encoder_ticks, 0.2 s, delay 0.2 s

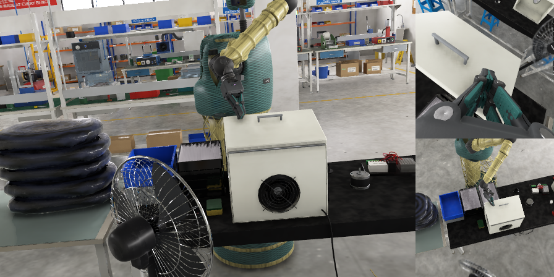R joints 127 -6 -67 120 110 -57 79, 592 -680 406, 57 -26 -78, -41 -91 0, 0. Torso joints 737. Camera 1671 -1880 778, -70 65 -28, 70 71 -9
3494,1985,1290,3419,3296,1404,2943,0,737

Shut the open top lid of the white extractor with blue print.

3463,1997,1317,3439,3356,1400,2891,0,737
